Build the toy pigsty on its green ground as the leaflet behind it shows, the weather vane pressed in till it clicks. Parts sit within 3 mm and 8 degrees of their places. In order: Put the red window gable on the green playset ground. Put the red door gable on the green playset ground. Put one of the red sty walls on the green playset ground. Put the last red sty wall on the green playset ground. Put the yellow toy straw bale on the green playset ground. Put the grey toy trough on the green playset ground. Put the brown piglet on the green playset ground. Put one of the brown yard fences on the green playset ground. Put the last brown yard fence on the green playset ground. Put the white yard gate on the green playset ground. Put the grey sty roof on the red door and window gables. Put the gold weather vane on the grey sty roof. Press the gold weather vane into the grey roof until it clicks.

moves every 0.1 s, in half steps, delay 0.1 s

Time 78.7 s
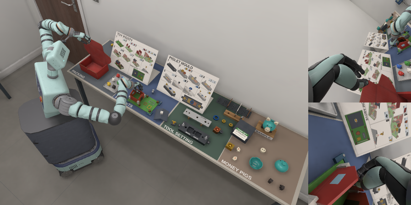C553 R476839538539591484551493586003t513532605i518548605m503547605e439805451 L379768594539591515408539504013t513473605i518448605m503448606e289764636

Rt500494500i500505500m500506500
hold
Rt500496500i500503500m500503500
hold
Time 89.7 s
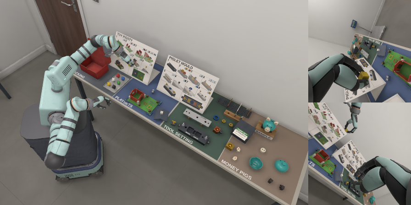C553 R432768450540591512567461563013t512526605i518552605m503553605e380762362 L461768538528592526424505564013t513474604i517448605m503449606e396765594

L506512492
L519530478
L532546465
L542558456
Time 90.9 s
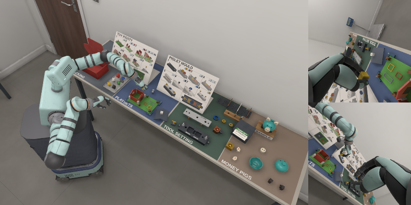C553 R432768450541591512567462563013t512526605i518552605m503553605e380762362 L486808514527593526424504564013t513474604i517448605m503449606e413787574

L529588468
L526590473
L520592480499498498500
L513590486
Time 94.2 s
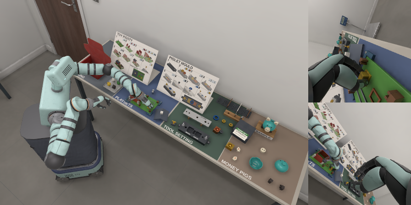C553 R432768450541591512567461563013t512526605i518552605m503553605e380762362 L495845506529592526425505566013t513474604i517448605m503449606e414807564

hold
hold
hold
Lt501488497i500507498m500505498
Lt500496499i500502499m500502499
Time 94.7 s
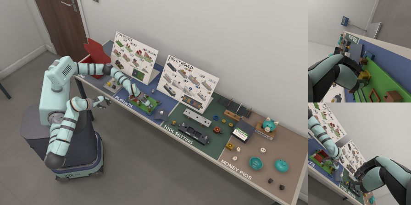C553 R432768450541591512567461563013t512526605i518552605m503553605e380762362 L494845506529592526425505566013t513474604i517448605m503449606e414807565

Lt500501500i500499500m500499500
Lt500501500i500498500
Lt500501500i500498500m500498500
L498498501t500502500i500497500m500497500
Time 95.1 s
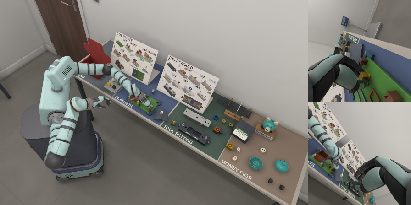C553 R432768450540591512567462563013t512526605i518552605m503553605e380762362 L494845506529592526425505566017t513476604i517446605m503447606e414807565

Lt500506500i500494501m500493500
Lt500507500i500492501m500493500
Lt500505500i500495500
Lt500501500i500499500
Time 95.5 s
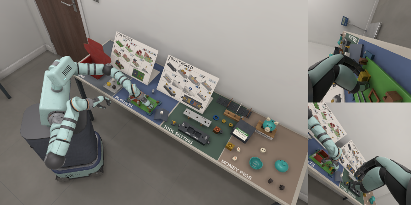C553 R432768450540591512567462563013t512526605i518552605m503553605e380762362 L494845506529592526425505566030t512482604i517439605m503440606e414807564

hold
hold
L497474503
L497450503
L495424503
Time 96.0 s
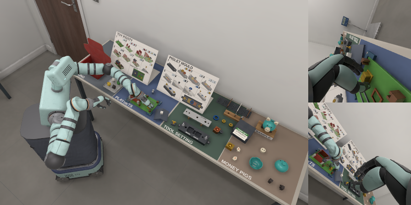C553 R432768450540591512567462563013t512526605i518552605m503553605e380762362 L494841506529592526425505566029t512482604i517440605m503439606e415805565

L493406504e507448504
L487396507498496499500e506440507
L483394513496492499500
L478394518496488501500
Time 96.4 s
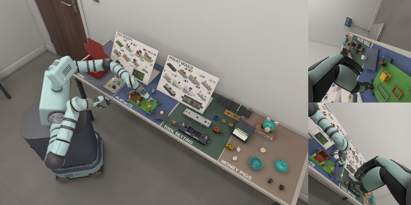C553 R432768450541591512567461563013t512526605i518552605m503553605e380761362 L492819508529592525423507564029t512482604i517440605m503439606e415793567

L473396522496488501500
L464400528496488501500
L457406532494488502500
L450412538494488502500
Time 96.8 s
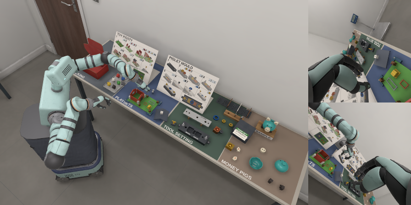C553 R432768450540591512567461563013t512526605i518552605m503553605e380762362 L485798513526593524418509556029t512482604i517440605m503439606e413781573

L443416544496488501500
L436426548496488501500
L431434553496488501500
L426442556496488501500
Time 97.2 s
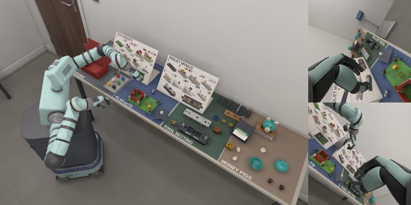C553 R432768450540591512567461563013t512526605i518552605m503553605e380762362 L471782523525594523413511548029t512482604i517440605m503439606e406771583

L422448557497488503500
L421452560495486503500
L421452560495486503500
L421454560497488503500
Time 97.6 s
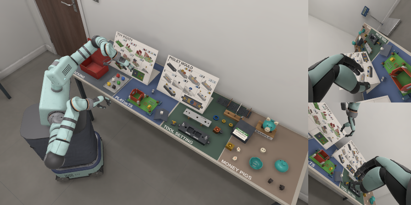C553 R432768450540591512567461563013t512526605i518552605m503553605e380762362 L454772535522595522409512539029t512482604i517440605m503439606e394762595

L422456559497488503500
L424464557497488503500
L427478552497488503500
L450502538499492502500
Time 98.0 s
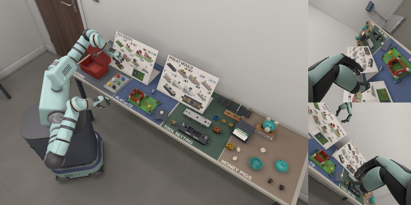C553 R432768450540591512567461563013t512526605i518552605m503553605e380762362 L437765547519596522406512531029t512482604i517440605m503439606e378757605

L474520521499496502500
L489518507
hold
hold
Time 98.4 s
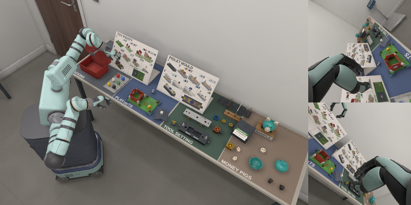C553 R432768450540591512567462563013t512526605i518552605m503553605e380762362 L434768550518596521405512529029t512482604i517440605m503439606e374759608

hold
L496496501
hold
B498502498
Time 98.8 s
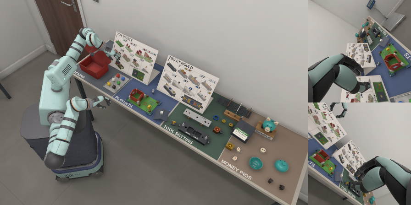C553 R432768450541591512567462563013t512526605i518552605m503553605e380762362 L434768550518596521405511529029t512482604i517440605m503439606e374758608

B492506493
B483513486
B474521479
B467528473
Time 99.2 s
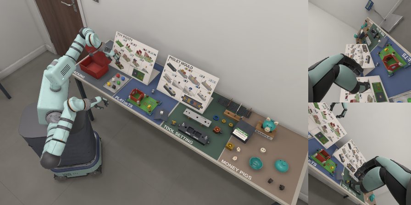C553 R424769449541591511570462560013t512526605i518552605m503553605e367761364 L430768549518596521406511533029t512482604i517440605m503439606e371758610

B461533468
B456537464
B452540460
B450541459
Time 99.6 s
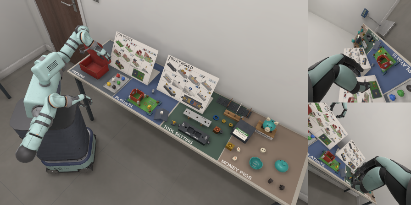C553 R397768452542591506576462553013t512526605i518552605m503553605e333762373 L414768550521596518410511543029t512482604i517440605m503439606e364758617

B451542459
B452541460
B455538462
B459534466
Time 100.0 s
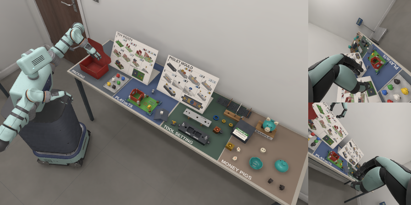C553 R369768459542591501582461543013t512526605i518552605m503553605e297762387 L398768554523596516416512553029t512482604i517440605m503439606e356759626

B465529471
B472523477
B481516484
B489508491
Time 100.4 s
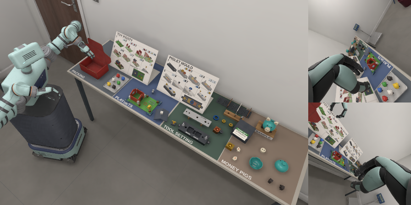C553 R353768464542590497585461537013t512526605i518552605m503553605e276762398 L389768557524596514420512559029t512482604i517440605m503439606e353759631

B495504496
B493507494
B486514486
B477523477
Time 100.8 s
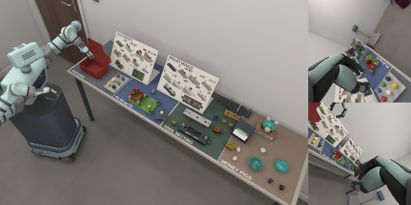C553 R350769464542591497586462534013t512526605i518552605m503553605e269762402 L388769556524596514422510561029t512482604i517440605m503439606e352759633

B469531471
B462537465
B458542460
B457545457
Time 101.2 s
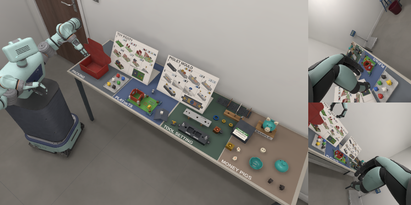C553 R328768476542591492589461526013t512526605i518552605m503553605e243762421 L376768563526596511429512569029t512482604i517440605m503439606e349758642

B456546457
B456545457
B457543459
B461539462
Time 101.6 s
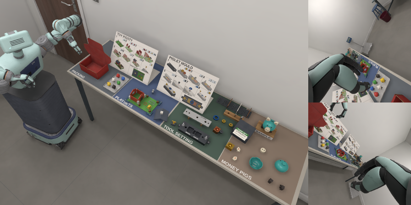C553 R306768491540591487591461514013t512526605i518552605m503553605e214762448 L364768571527596507438511578029t512482604i517440605m503439606e348758653

B466534467
B473527474
B480519482
B489511489
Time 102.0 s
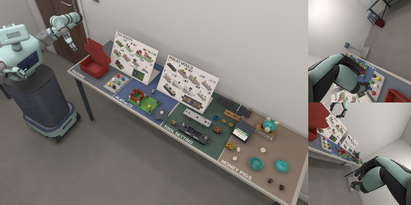C553 R293768503539591483592462506013t512526605i518552605m503553605e198762466 L358768578527596505445512583029t512482604i517440605m503439606e349759660

B496505495
B497508494
B495519487
B491531479
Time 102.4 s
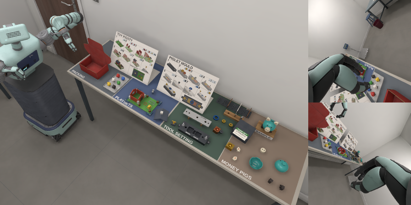C553 R291769503538591483592461503013t512526605i518552605m503553605e194762473 L358768576527596505447511584029t512482604i517440605m503439606e351759662

B488541472
B486549466
B484555462
B483559459
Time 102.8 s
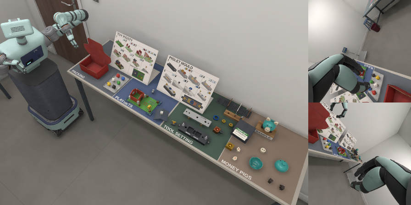C553 R287768521537591479592461495013t512526605i518552605m503553605e188762498 L361768588528596501456511589029t512482604i517440605m503439606e362759671

B483562457
B483561457
B484558459
B485554463
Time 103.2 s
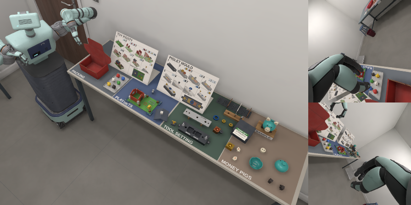C553 R284768541533591474591461483013t512526605i518552605m503553605e183762531 L366768597528596498468511594029t512482604i517440605m503439606e378758679

B486547468
B489538474
B492527481
B495516488
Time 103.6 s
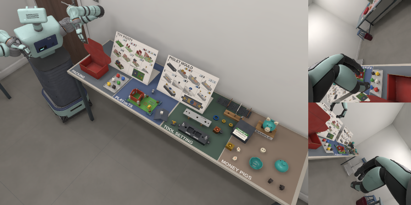C553 R285768555531591471589462475013t512526605i518552605m503553605e182762552 L371768604527596495476512596029t512482604i517440605m503439606e389759684

hold
hold
hold
hold
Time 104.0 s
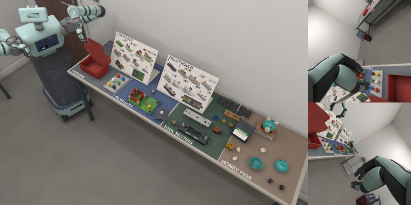C553 R284768554531591471589462474013t512526605i518552605m503553605e182762554 L370768603527596496477511597029t512482604i517440605m503439606e390759684

hold
hold
hold
hold
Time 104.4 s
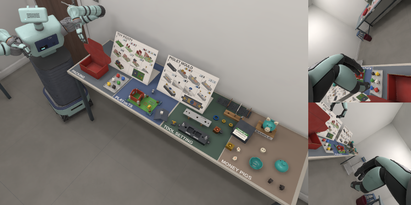C553 R284768555531591471589462474013t512526605i518552605m503553605e182762554 L371768604527596495476511597029t512482604i517440605m503439606e390758684

hold
Lt500502500i500498500m500502499
Lt500509501i499490501m501510494
Lt500519501i497480501m501521478
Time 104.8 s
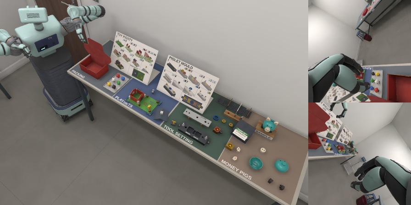C553 R284768555531591471589462474013t512526605i518552605m503553605e182762554 L371768603527596495476511597032t512484605i517437606m503443604e390758684

Lt500523499i496479499m501520467
Lt501521498i497481497m501513469
Li498489497m501504479
Lm501502492
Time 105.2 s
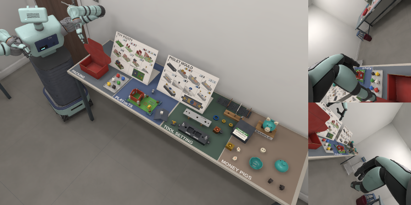C553 R284768555531591471589462474013t512526605i518552605m503553605e182762554 L371768603527596495476511597058t513509604i513412604m505463568e390758684

Lm500501495
Lt500496501i500501500m500500497
L515496506502502499500t500489501i500506501
L536494512504502499500t500485501i500511501
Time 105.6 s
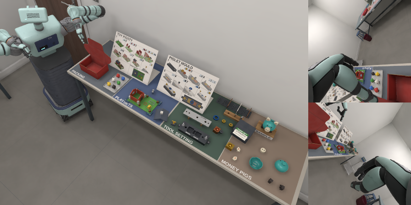C553 R284768555531591471589462474013t512526605i518552605m503553605e182762554 L372768604528596496477511597055t513506604i513413604m505464563e390759685

L563492520509504498500t499487500i499515501
L586490527513506498500t500498500i500506501
L597490530513506498500t500499500i500501500
L601490531513506498500t500498500i500503500
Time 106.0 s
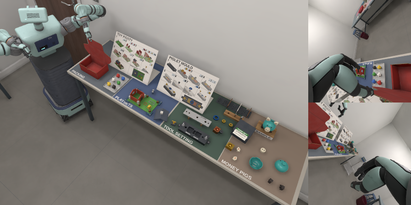C553 R284768555531591471589461474013t512526605i518552605m503553605e182762554 L389766609528596503481503598040t513497605i513424606m505463562e391762691

L601490533514504496500t500491500i500506500m500500499
L602490536514504494500t500485499i500512500m500500497
L601494539512506495500t499500500i500501500m500500501
L599494541512504495500m500500501
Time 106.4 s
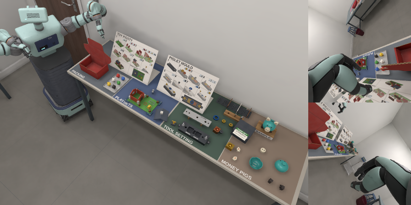C553 R284768555531591471589461474013t512526605i518552605m503553605e182762554 L412765617530595511485493599025t513486604i513433606m505464561e391764694

L598496543510504493500t500507500
L597498545511504491500
L594502548509502490500
L591504551507500490500
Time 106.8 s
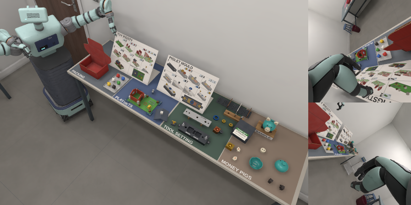C553 R284768555531591471589462474013t512526605i518552605m503553605e182762554 L434765628535592517488486598034t513493604i513429606m505464562e392766693

L588506555505500489500
L586508556503500488500
L573508550503500488500
L555506541503500490500
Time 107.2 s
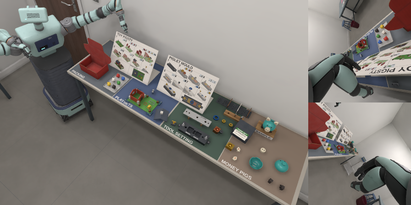C553 R284768555531591471589462474013t512526605i518552605m503553605e182762554 L452768639541589520487484598034t513493604i513429606m505464562e392768693

L530500525
L510498509501500496500
hold
hold
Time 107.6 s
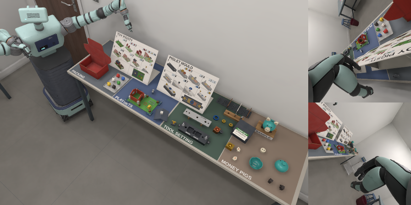C553 R284768555531591471589462474013t512526605i518552605m503553605e182762554 L457768643543588520487484598034t513493604i513429606m505464562e392768693

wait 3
L496496501
hold
L496498501
hold
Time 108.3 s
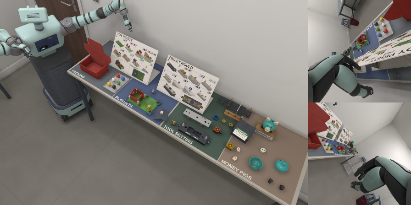C553 R284768555531591471589462474013t512526605i518552605m503553605e182762554 L457768643543588520487484598034t513493604i513429606m505464562e392768693

hold
L513510499501500498500
L529526500501500496500
L540540499502498494500
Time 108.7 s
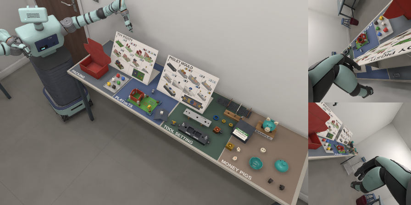C553 R284768555531591471589462474013t512526605i518552605m503553605e182762554 L460771642544587521487483598034t513493604i513429606m505464562e393769692

L546546499502498494500
L544544498500498492500
L540542497500498492500
L538542498500496492500
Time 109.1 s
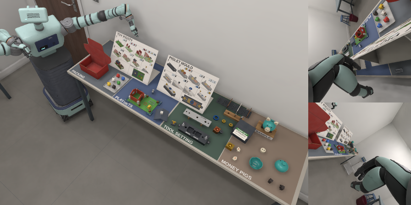C553 R284768555531591471589462474013t512526605i518552605m503553605e182762554 L470782642548585522485483597034t513493604i513429606m505463562e394774689

L537540496498496491500
L535540493496494491500
L535542495496492491500
L533542495493492490500
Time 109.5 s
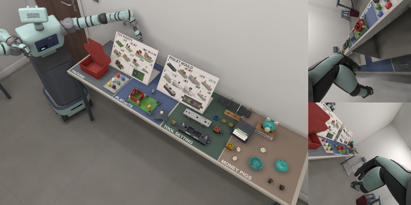C553 R284768555531591471589462474013t512526605i518552605m503553605e182762554 L479792641552582523479486597034t513493604i513429606m505463562e395778687

L529542492489490488500
L526542491482484489500
L522540490476482489500
L515536492473480492500
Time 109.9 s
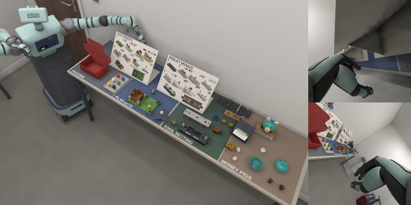C553 R284768555531591471589462474013t512526605i518552605m503553605e182762554 L486802638556580519468500595034t513493604i513429606m505463562e396785689

L508530494470480496500
L506528495471480500500
L505528497472480504500e500512508
L503530497471480506500
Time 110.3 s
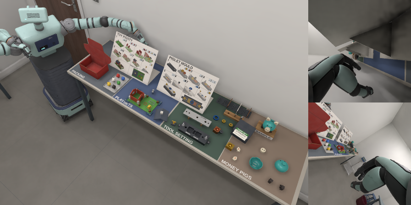C553 R284768555531591471589462474013t512526605i518552605m503553605e182762554 L488809637554583510453520586034t513493604i513429606m505463562e395788694

L502532499473480509500
L501536502475478514500
L496540505480476517500
L492544506486476521500
